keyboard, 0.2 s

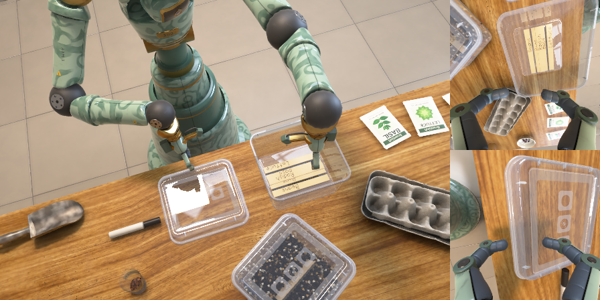R -165 967 480, 29 91 -29, 27 -37 -89, 34, tips 0 -23 85, 0 22 85. L 117 800 406, 0 100 0, -3 0 100, 32, tips 0 22 84, 0 -21 85. Camera 1012, -7 88 47, 100 8 0

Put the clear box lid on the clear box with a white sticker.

R> d1 f21 s3 x1
